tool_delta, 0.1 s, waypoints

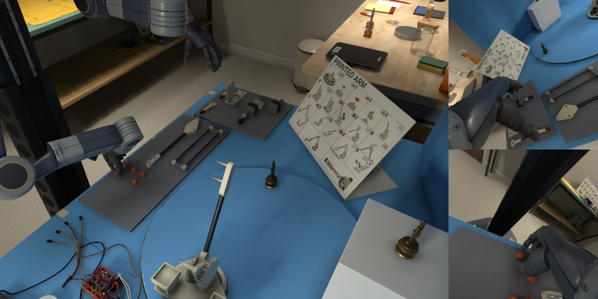R -359 789 831, 0 100 0, -71 0 70, 12, tips 15 28 125, 15 66 126, 7 44 74, -10 40 66, -22 39 60. L -88 564 1124, 0 100 0, -87 0 49, 96, tips 15 12 123, 21 -106 124, 4 -106 125, -13 -107 122, -28 -104 102. Base. Camera 816, 0 65 76, 100 1 0

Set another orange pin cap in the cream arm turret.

R499501504500499501501t500500500i500501500m500499499r500500500l500500500 L500500500500500500500 B500500500
